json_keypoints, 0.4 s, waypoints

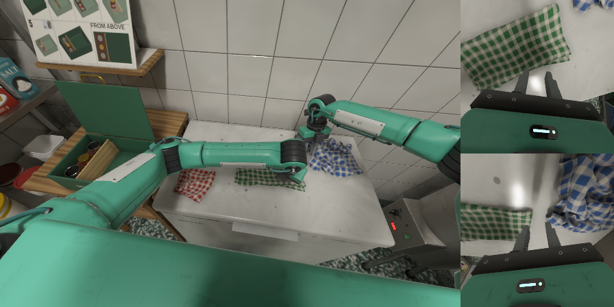R 634 -250 80, -22 -8 -97, 36 -93 0, 33. L 491 -143 84, 26 -14 -96, -47 -88 0, 33. Base. Head 9 52. Camera 131 10 654, 61 9 -79, 15 -99 0
{"right": {"points": [660.6, -240.6, 196.1, 624.2, -225.8, 79.7, 643.1, -275.2, 79.5]}, "left": {"points": [460.4, -127.2, 199.3, 478.8, -166.9, 84.5, 503.5, -120.0, 84.4]}, "base": [0.0, 0.0, 0.000], "head": [0.150, 0.901]}

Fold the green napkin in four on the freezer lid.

{"right": {"points": [664.8, -234.3, 151.9, 626.6, -208.2, 38.1, 627.9, -261.1, 37.8]}, "left": {"points": [477.7, -239.3, 157.3, 513.6, -267.1, 43.1, 516.5, -214.2, 43.4]}, "base": [-0.1, 0.0, 0.000]}
